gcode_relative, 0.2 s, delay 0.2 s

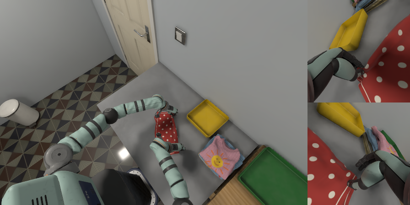R 536 -15 35, 3 -2 -100, 82 -58 4, 39, tips 13 14 105, 17 66 106, 4 64 105. L 671 177 22, 0 0 -100, -76 65 0, 0, tips 11 -38 102, 17 -46 105, 3 -45 104. Base. Camera 394 -127 983, 22 43 -88, 78 -61 -11

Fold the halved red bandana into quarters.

T1 G91 G1 X1.0 Y-0.3 Z-2.8 A0.0 B-0.1 C-0.7 S23.3
T1 M100 (thumb) 0.0 4.6 -1.0
T1 M100 (index) 0.0 -4.0 -0.5
T1 M100 (middle) 0.0 -1.2 -0.5
